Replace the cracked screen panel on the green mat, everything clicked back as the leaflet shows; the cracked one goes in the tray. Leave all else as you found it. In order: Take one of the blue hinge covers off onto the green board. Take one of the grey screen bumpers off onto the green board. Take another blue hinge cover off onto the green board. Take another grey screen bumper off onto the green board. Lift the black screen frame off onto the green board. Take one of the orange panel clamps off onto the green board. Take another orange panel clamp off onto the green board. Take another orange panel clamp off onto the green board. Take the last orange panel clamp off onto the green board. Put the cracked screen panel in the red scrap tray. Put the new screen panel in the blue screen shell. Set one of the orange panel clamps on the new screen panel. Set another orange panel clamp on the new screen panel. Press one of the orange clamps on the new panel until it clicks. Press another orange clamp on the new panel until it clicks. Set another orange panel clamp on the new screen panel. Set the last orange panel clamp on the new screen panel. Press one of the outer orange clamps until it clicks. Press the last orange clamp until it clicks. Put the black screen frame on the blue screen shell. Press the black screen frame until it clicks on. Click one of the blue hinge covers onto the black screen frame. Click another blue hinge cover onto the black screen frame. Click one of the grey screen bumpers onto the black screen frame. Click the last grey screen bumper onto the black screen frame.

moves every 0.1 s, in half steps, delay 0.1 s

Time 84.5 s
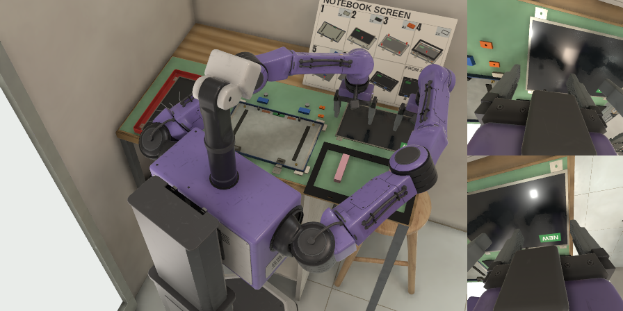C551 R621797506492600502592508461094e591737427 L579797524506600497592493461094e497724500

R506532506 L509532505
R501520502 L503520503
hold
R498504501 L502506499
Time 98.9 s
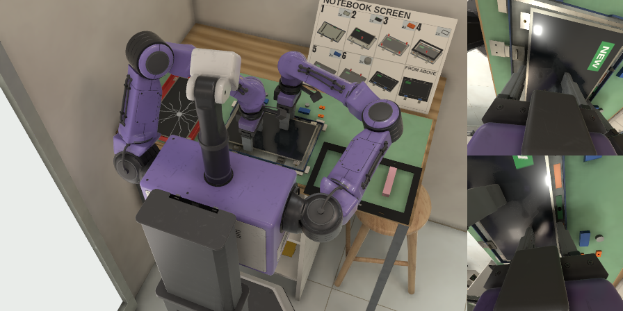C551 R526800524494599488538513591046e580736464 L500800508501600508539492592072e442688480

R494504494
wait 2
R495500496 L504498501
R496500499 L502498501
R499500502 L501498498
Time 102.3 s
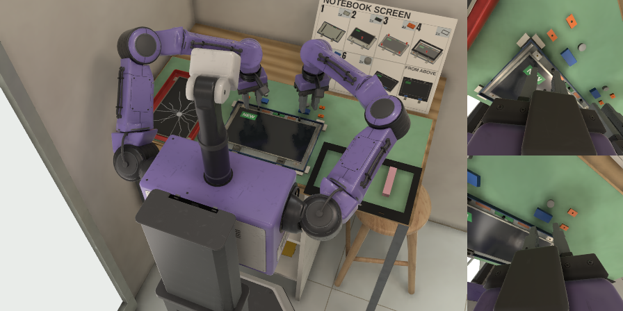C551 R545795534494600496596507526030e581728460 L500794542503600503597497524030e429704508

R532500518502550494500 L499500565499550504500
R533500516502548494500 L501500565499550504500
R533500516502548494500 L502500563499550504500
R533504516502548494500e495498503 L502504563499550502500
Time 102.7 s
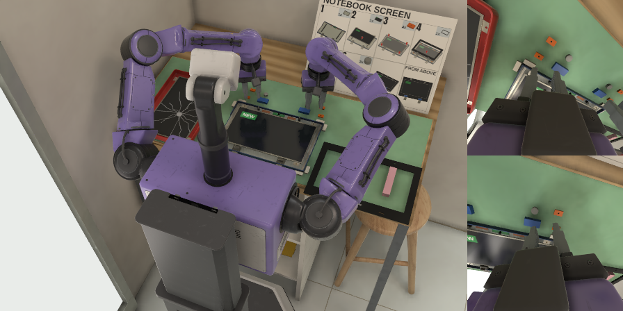C551 R550795536496600498600504499030e580727460 L500794552501600501600499496030e429712514

R531508516501548496500 L501508559498548501500
R526516512501546496500 L500516548498542501500
R520520510501540496500 L502520534499534502500
R511516505501528496500 L503518518
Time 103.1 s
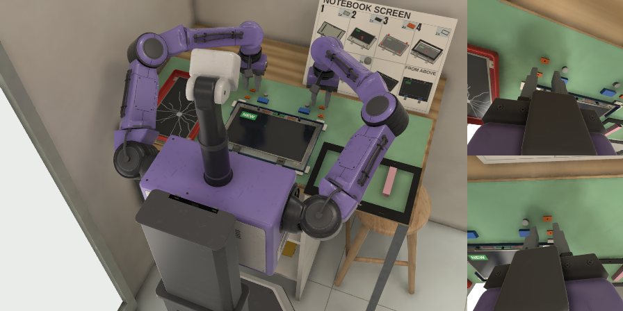C551 R555796539498600499596501473030e579726460 L500795562500600500595500470030e432718518

L502510507502512501500
hold
R500500500500502500500
hold
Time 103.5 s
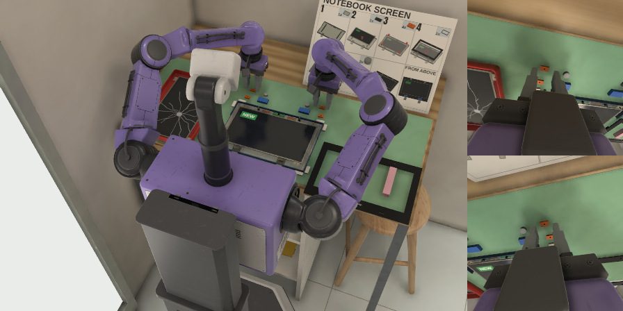C551 R556798540500600500592500461030e578726461 L500798564500600500592500461030e433721519

hold
R500510500 L496510499
R498520499 L494520498
R498526499 L494526498e493514508
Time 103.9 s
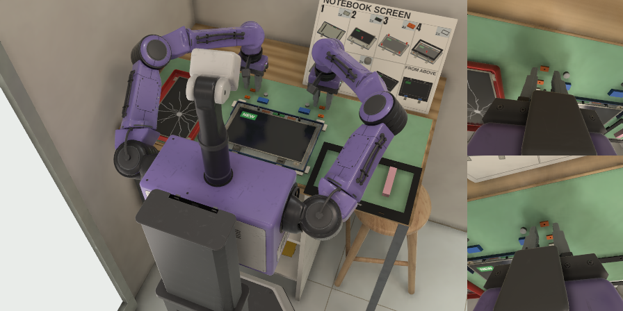C551 R556798540500600500592500461030e578726461 L500798564500600500592500460030e433721519

R498524499 L498524499
L500516500
hold
hold
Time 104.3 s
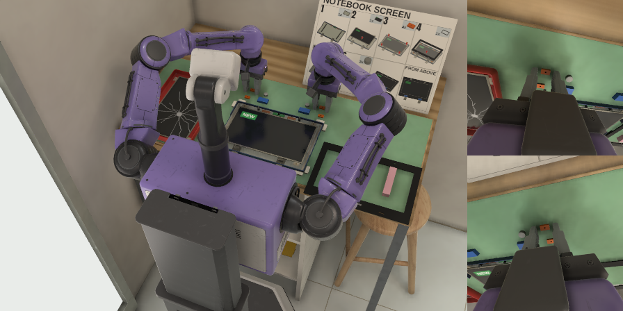C551 R556802540500600499592500461030e579728461 L500802564500600500592500460030e432723520

hold
R500500500
hold
R500500500500500500497 L498500499500500500497
R500500500500500500496
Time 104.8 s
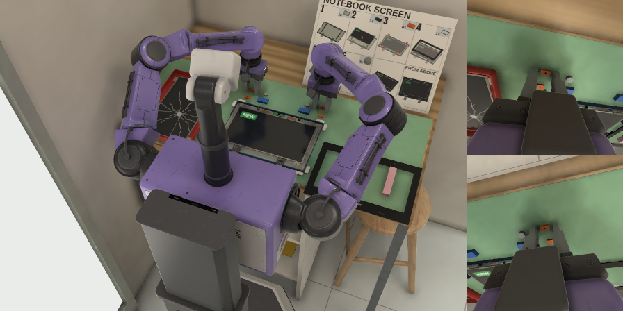C551 R556802540500600500592500461030e579728461 L500802564500600500592500460030e432723520

hold
R500500500500500500497 L500500500500500500497
hold
R500500500500500500497 L500500500500500500497
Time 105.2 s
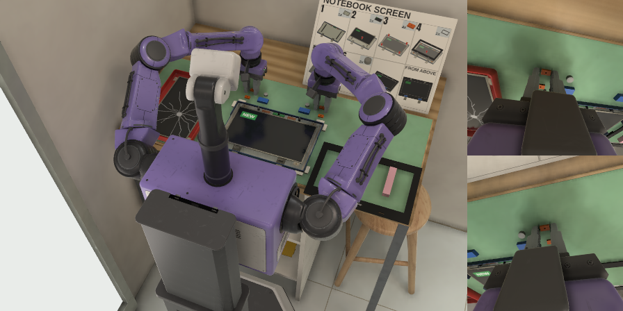C551 R556802540500600500592500461023e579728461 L500802564500600500592500460024e432723520

hold
R500500500500500500497 L500500500500500500497
hold
L500500500500500500497
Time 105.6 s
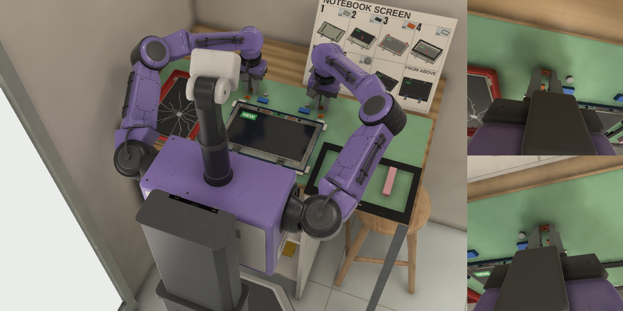C551 R556802540500600500592500461018e579728461 L500802564500600500592500460018e432723520

hold
hold
L500500500500500500496
L500498500500500500509
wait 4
R500500500500500500491 L500500500500500500490
R499498498500500500491 L501498498
R497486495500500500491 L499486496
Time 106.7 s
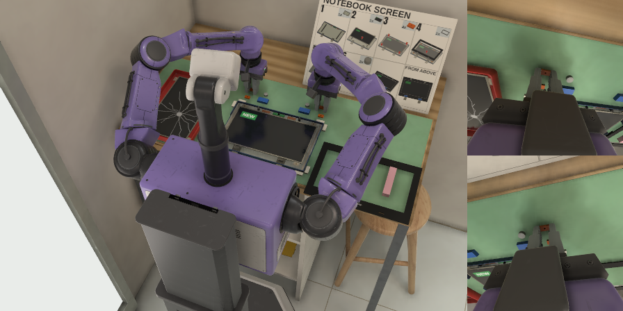C551 R556802540500600500592500461018e579728461 L500802564500600500592500460018e432723520

R493470488 L496472486
R483460466e515472473 L486462464
R474458442e523462459 L476460440
R465470422e528460450 L471470422
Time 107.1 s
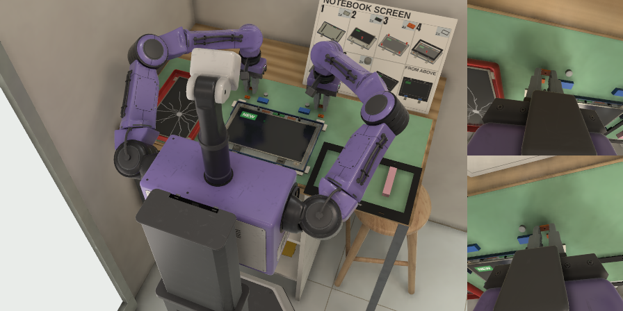C551 R554798537500600500592500461017e579725460 L499798561500600500592500460017e431720519

R463484417e525464451 L469482415
R465500424e521474460 L473498423
R471512439e518484470 L478510437
R481518459 L486520458
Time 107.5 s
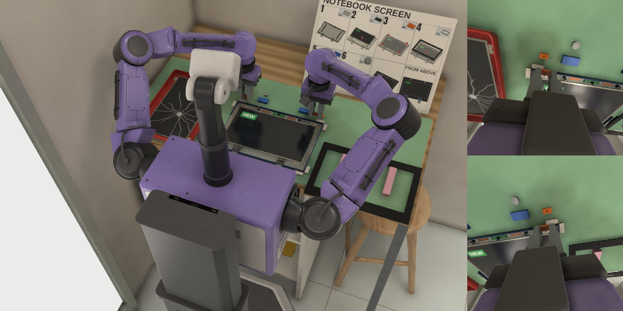C551 R549795525500600500592500461017e583720452 L494795548500600501592500460017e423714515

R489522476 L491522476
L495518488
R499510496
hold
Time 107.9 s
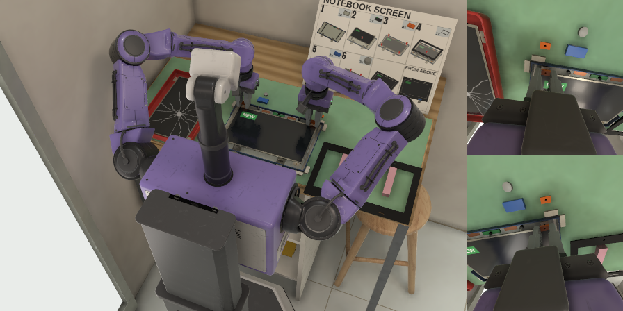C551 R547798521500600500592500461017e585719450 L493799544500600500592500460017e420713515

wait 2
R500502500 L502502501
R499504502 L502506501
R498508501 L502512501
R500512500 L500514500
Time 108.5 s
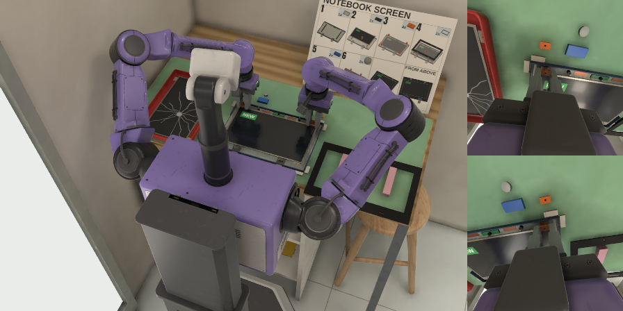C551 R547799521500600500592500461017e585719450 L493799544500600500592500460017e421713515

R500510500 L500512500
hold
hold
L500504500498498499500
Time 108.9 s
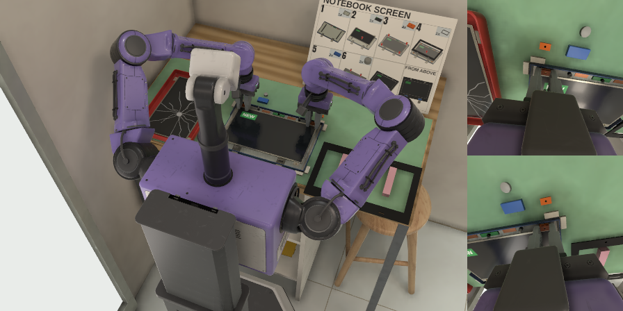C551 R547800521500600500592500461017e585719451 L493801544500600500592500460017e421713515

hold
hold
L500504500500500500500
R500502500500500500510 L500504500500500500510
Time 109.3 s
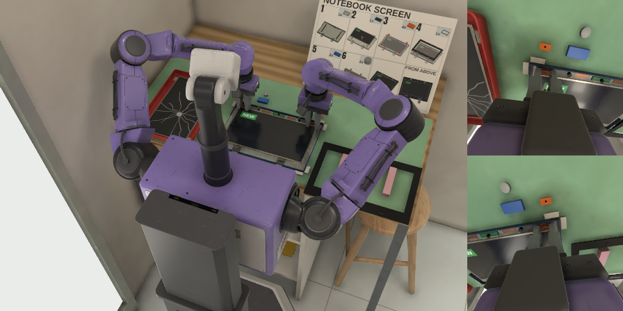C551 R547800521500600500592500461017e585719451 L493801544500600500592500461017e421713515

R500502500500500500507 L500504500500500500507
hold
R500500500
R500496500 L500498500
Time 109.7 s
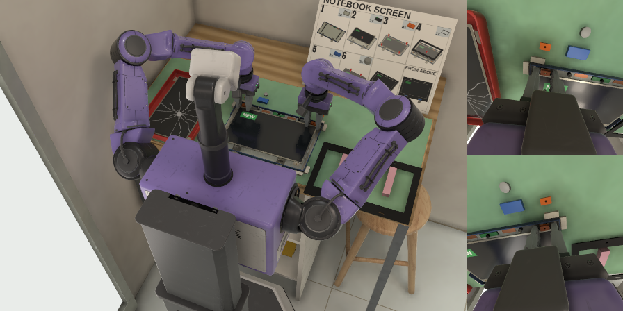C551 R547801521500600500592500461024e585720451 L493801544500600500592500461025e421713515

R500488500 L500490500
R500486500 L498484499
R500488500
hold
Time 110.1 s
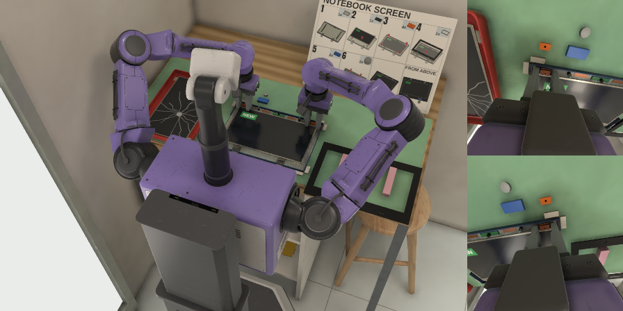C551 R547800521500600500592500461024e585719450 L493800544500600500592500461024e421713515

hold
hold
R500500500500500500476 L502500501500500500476
hold
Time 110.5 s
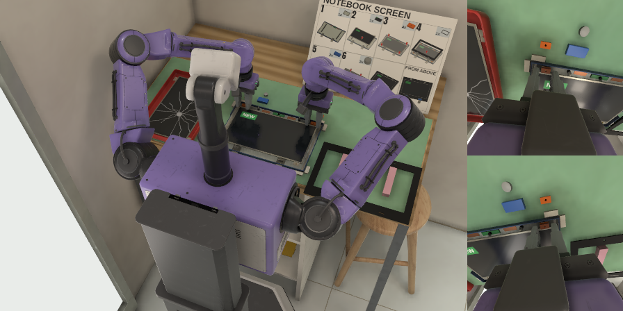C551 R547799521500600500592500461024e585719450 L493799544500600500592500461024e421712515

hold
hold
hold
R500506500 L500506500e496508505
R500512500 L500512500
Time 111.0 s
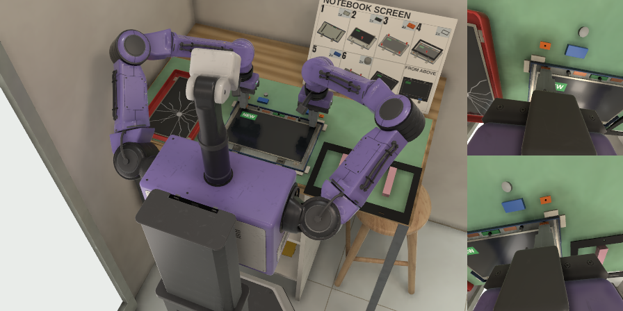C551 R547799521500600500592500461000e585719450 L493799544500600500592500461000e421712515

R500522500 L498522499
R500526500 L500526500
R500524500 L498524499
R500522500 L498522499
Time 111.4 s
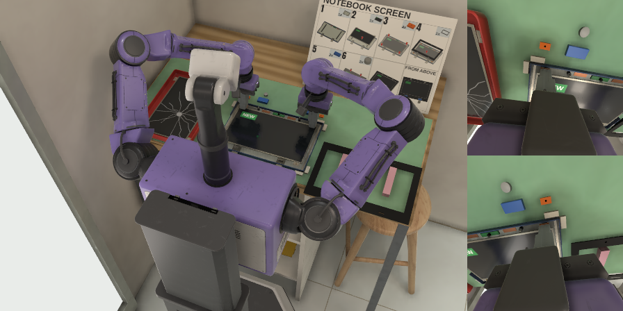C551 R547800521500600501592500461000e585719451 L493800544501600501592500461000e421714515

R500514500 L498514499
R500506500 L498506499
R500504500 L498504499
hold
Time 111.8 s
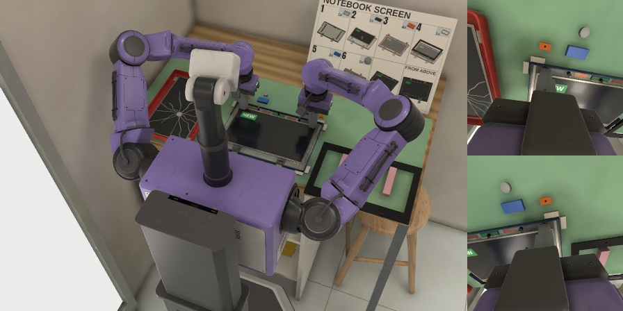C551 R547800521500600501592500461000e585719451 L493800544501600501592500461000e421713515

hold
hold
R500500500498500499530e504506501 L500500500498500501530
R500494500 L500494500
R503482505 L501482504500500500500
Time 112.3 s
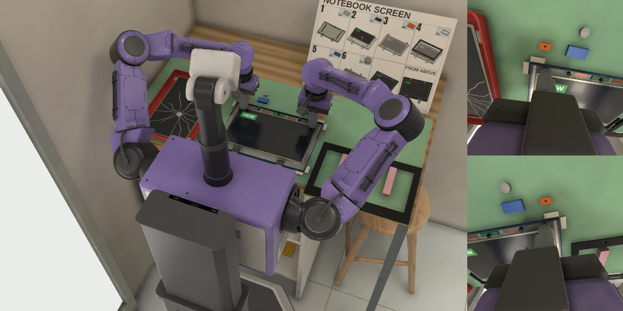C551 R547800521500600500592500461000e584719450 L493800544500600500592500461009e420713515

R509472511 L502470513
R521470527 L507470531
R531478543 L511478552
R536492553 L515492561e526524516
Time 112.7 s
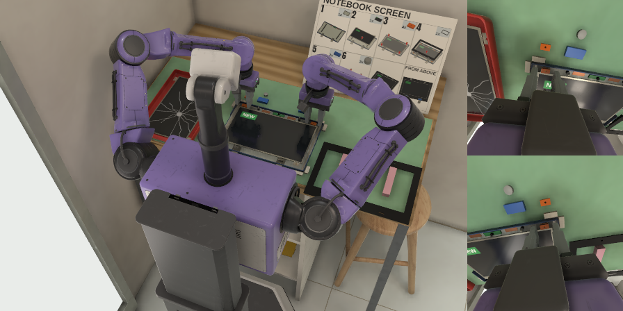C551 R548797522500600499592500461030e584719451 L493796546500600500592500461030e421713515

R534504552 L515504561
R528514540 L511514545
R517516526 L506516529
R509514513 L502514513
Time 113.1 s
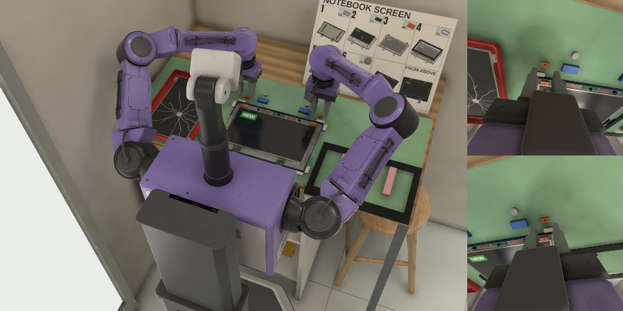C551 R554796530500600499592500461030e582721454 L495796555500600500592500461030e425716517

L500508506500498500500
hold
hold
hold
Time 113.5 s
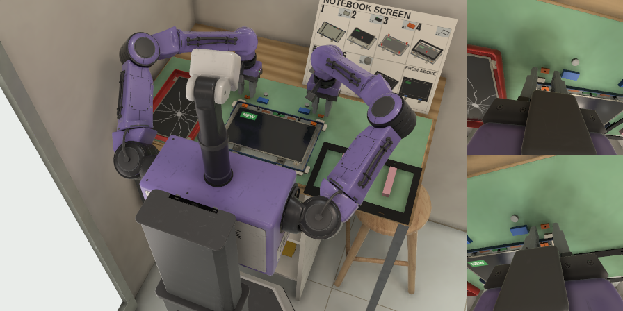C551 R555798532500600499592500461030e582723456 L496798557500600500592500461030e426718518

R501510498 L501510498
R501520498502500501500 L501520498500498500500
R501526498e508514502 L501526498
R500524500e508514502 L500524500
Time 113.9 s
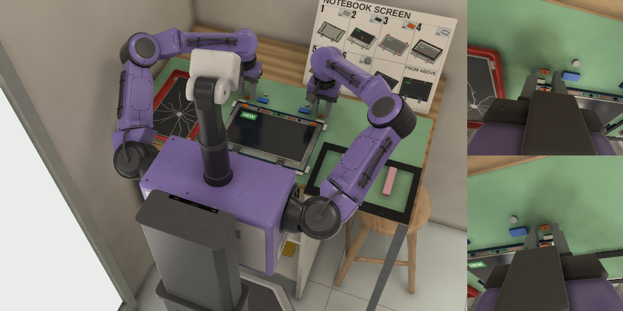C551 R555800532500600500592500461030e582723456 L496800557500600500593500462030e426718518

R500516500
L500508500
hold
hold
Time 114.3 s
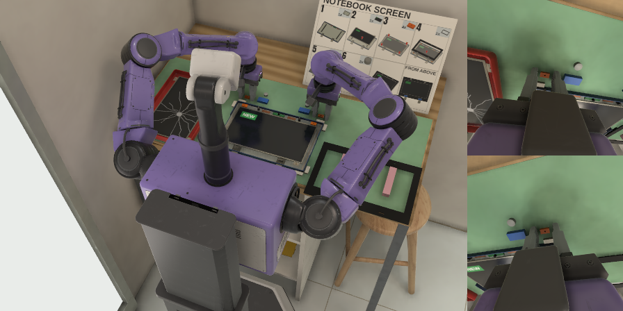C551 R555802532500600500592500461030e583725456 L496802557500600500593500463030e426719519

hold
R500500500500500500497 L500500500500500500497
L500498500500500500496
hold
R498500499500500500497 L500498500500500500497
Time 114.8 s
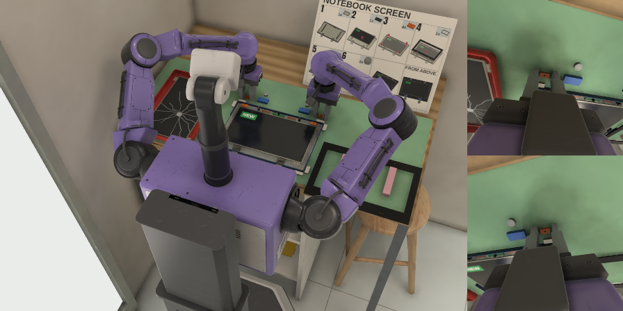C551 R555802532500600500592500461027e583725456 L496802557500600500593500462026e427719519

hold
R500500500500500500497 L500500500500500500497
hold
R500498500500500500497 L500500500500500500497
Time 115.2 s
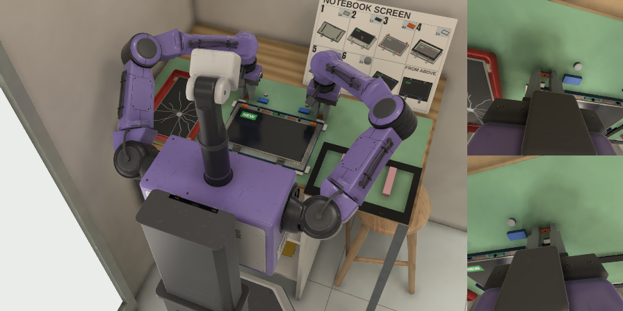C551 R555802532500600500592500461021e583725456 L496802557500600500593500463020e427719519

hold
R500500500500500500497
hold
hold
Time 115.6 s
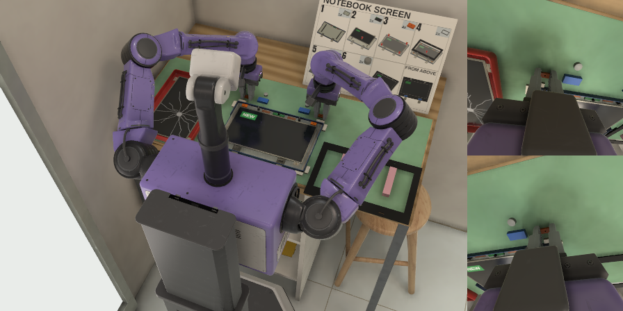C551 R555802532500600500592500461018e583725456 L496802557500600500593500463018e427719519

R501500498500500500496
R501500498500500500509
hold
R500500500
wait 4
R500500500500500500490 L500500500500500500491
R498498499 L501498498500500500491
R497486495 L497486495500500500491
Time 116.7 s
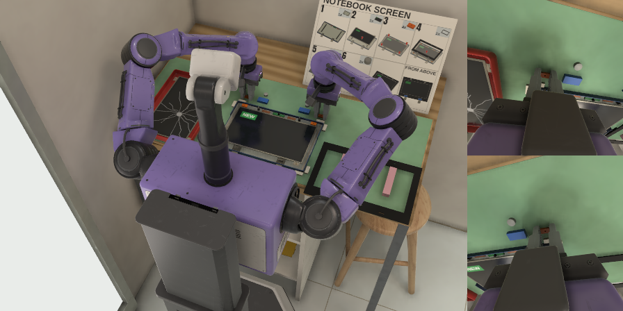C551 R555802532500600500592500461018e583725456 L496802557500600500593500462018e427719519

R493470488 L496470486
R482460463 L484460462e470472482
R469458436 L474460434e455462476
R457470407e523462444 L464470405e440458469
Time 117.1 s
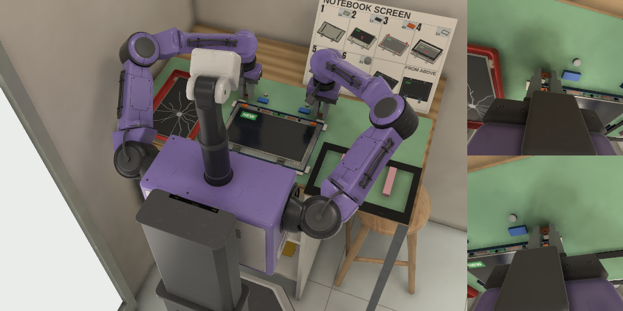C551 R554799530500600500592500461017e583722454 L495799555500600500593500463017e425717517

R448482390e525462439 L455484386e436458464
R441494379e523466438 L453494375499502502500e435462461
R438498374e519468439 L450500370e437464460
R440500375e515470444 L451500372e441468459
